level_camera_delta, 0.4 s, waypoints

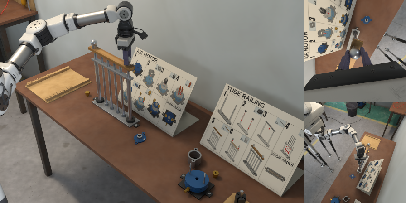R -113 772 1396, 0 100 0, -22 0 -98, 31. Base. Camera 1117, 0 58 81, 100 0 0

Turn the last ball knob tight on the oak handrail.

R500500501501601500489
